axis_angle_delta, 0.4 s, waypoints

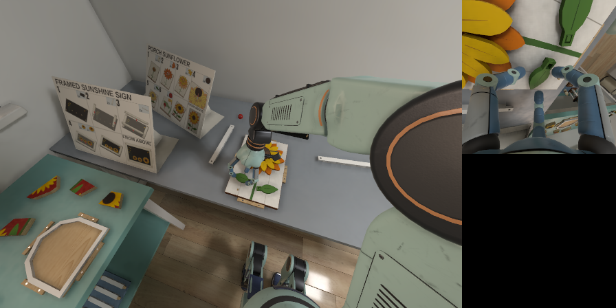R 320 273 43, -28 11 -95, -93 20 30, 50, tips 0 -34 147, 28 16 146, -28 16 146. Base. Camera 58 233 574, 53 18 -83, 32 -95 0

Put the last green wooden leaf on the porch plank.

position: -0.1 0.0 0.9; rotation: 0.46 0.88 0.10 0.1; gripper: 5.1; thumb: 0.0 0.1 0.1; index: 0.0 0.0 0.0; middle: 0.0 0.0 0.0
base: 0.0 0.0 0.0
